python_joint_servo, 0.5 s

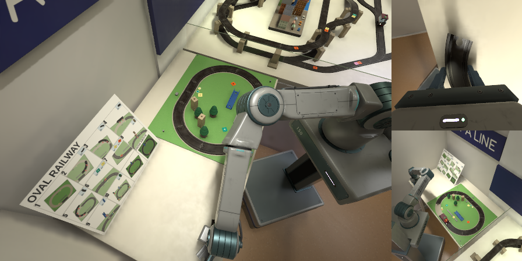R joints 14 80 61 83 104 -63 -163, 610 203 832, 0 0 -100, 72 -70 0, 51. Torso joints 613. Base. Camera 689 192 1617, -16 -48 -86, -96 28 2
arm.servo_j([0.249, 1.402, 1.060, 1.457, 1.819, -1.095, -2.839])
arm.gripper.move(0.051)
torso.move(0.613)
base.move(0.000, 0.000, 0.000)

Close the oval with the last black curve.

arm.servo_j([0.569, 1.225, 1.065, 1.923, 1.765, -1.001, -2.640])
arm.gripper.move(0.042)
